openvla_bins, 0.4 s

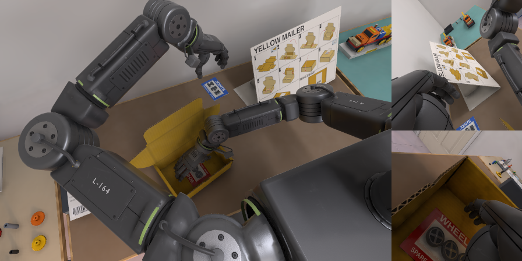R -3 139 802, 3 46 89, -80 54 -26, 81, tips 13 -28 93, 18 107 92, 3 106 94, -10 101 94, -25 98 78. L 41 -162 585, 4 47 88, -84 49 -22, 56, tips 13 -5 104, 18 -73 105, 3 -74 105, -11 -74 102, -23 -76 91. Base. Camera 793, -3 -46 -89

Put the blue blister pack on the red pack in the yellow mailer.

128 123 118 128 128 128 255 128 128 128 128 129 127 128 130 126 128 131 125 128 129 126 128 128 128 128 128 128 176 128 128 128 128 128 128 128 128 128 128 128 128 128 128 128 128 128 128
